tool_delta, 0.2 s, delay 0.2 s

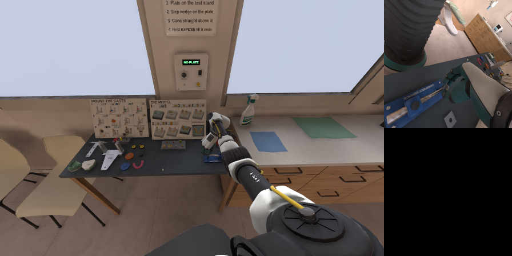R 105 663 516, 0 100 0, -78 0 -62, 17, tips 15 31 125, 24 63 125, 6 63 126, -10 40 66, -21 39 59. Base. Head -26 41. Camera 728, 0 66 75, 100 0 0

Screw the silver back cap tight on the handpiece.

R499500499500500502489t500506500i500495500m500494500r500500500l500500500 B500500500 E500500
